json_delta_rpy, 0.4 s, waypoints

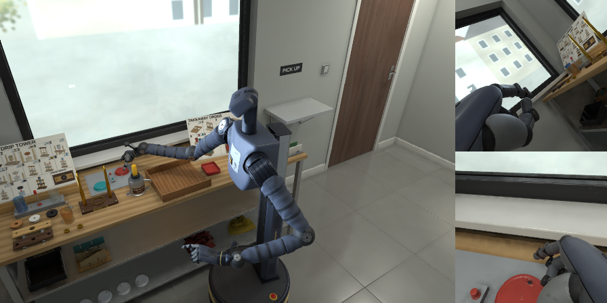R 671 -613 884, 61 8 -79, 13 -99 0, 67, tips 15 -9 124, 15 103 125, 6 43 74, -10 41 66, -21 39 60. L 417 264 863, 67 -33 -66, -56 36 -75, 0, tips 33 -78 94, 28 -110 121, 6 -40 64, -10 -37 59, -22 -38 54. Base. Camera 595 1273 2041, -28 -81 -51, -95 32 1

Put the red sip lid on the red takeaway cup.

{"right": {"position": {"x": 2.8, "y": -0.2, "z": -12.7}, "rotation": {"roll": -0.1, "pitch": 0.1, "yaw": -0.1}, "thumb": {"thumb_x": 0.0, "thumb_y": 0.0, "thumb_z": 0.3}, "middle": {"middle_x": 0.2, "middle_y": -0.1, "middle_z": 0.6}, "ring": {"ring_x": -0.1, "ring_y": 0.1, "ring_z": -0.1}, "little": {"little_x": 0.3, "little_y": -0.1, "little_z": 0.7}}, "left": {"position": {"x": 0.0, "y": 0.1, "z": 0.0}, "thumb": {"thumb_x": 0.0, "thumb_y": 0.5, "thumb_z": 0.5}, "index": {"index_x": 0.0, "index_y": -0.5, "index_z": -0.4}, "middle": {"middle_x": 0.0, "middle_y": 0.0, "middle_z": -0.1}, "ring": {"ring_x": -0.1, "ring_y": -0.3, "ring_z": -0.3}, "little": {"little_x": 0.2, "little_y": 0.0, "little_z": 0.0}}}
